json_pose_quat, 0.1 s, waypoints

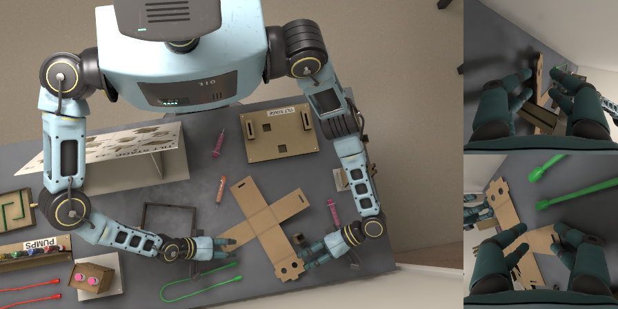R 449 26 811, 9 72 -69, -9 -68 -73, 39, tips 19 -28 131, 19 27 131, -19 24 130, -19 -28 131. L 509 259 838, 33 -79 -52, 20 -48 85, 25, tips 19 21 131, 19 -21 131, -19 -21 131, -19 21 131. Base. Camera 446 44 2101, -21 3 -98, 13 99 0
{"right": {"position": [0.449, 0.026, 0.811], "rotation": [0.394, -0.917, 0.059, -0.025], "gripper": 0.039, "thumb": [0.019, -0.028, 0.131], "index": [0.019, 0.027, 0.131], "middle": [-0.019, 0.024, 0.130], "ring": [-0.019, -0.028, 0.131]}, "left": {"position": [0.509, 0.259, 0.838], "rotation": [0.480, 0.856, 0.169, 0.095], "gripper": 0.025, "thumb": [0.019, 0.021, 0.131], "index": [0.019, -0.021, 0.131], "middle": [-0.019, -0.021, 0.131], "ring": [-0.019, 0.021, 0.131]}, "base": [0.000, 0.000, 0.000]}

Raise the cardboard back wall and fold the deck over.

{"right": {"position": [0.450, 0.029, 0.810], "rotation": [0.395, -0.916, 0.059, -0.026], "gripper": 0.042, "index": [0.019, 0.029, 0.132], "middle": [-0.019, 0.035, 0.132]}, "left": {"position": [0.509, 0.254, 0.828], "rotation": [0.453, 0.871, 0.168, 0.093], "thumb": [0.019, 0.021, 0.132]}}
